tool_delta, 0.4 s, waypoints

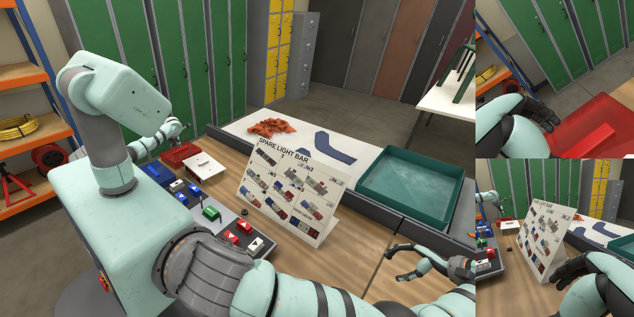R 397 591 355, -70 71 4, 6 0 100, 49, tips 12 8 105, 18 70 106, 3 70 105. L -343 706 1149, 19 96 20, 74 0 -67, 45, tips 12 -10 104, 18 -68 105, 3 -68 106. Base. Camera 806, -1 57 82, 100 1 0

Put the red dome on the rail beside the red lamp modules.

R500500500500500500501t500500500i500500500m500500500 L504501527501500500487t500494500i500506500m500507500 B500500500
